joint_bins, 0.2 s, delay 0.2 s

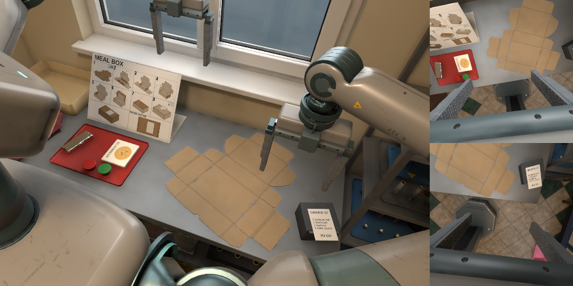R joints 112 62 -91 131 -70 97 -109, 430 -287 451, 0 -1 -100, 0 -100 1, 128. L joints 115 19 -96 80 -67 96 -119, 645 84 533, 0 -1 -100, 0 -100 1, 128. Torso joints 857. Base. Camera -9 -241 968, 64 21 -73, 36 -93 5

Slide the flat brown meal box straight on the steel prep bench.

129 123 128 129 129 128 133 255 128 133 128 131 128 127 127 255 128 128 127 128
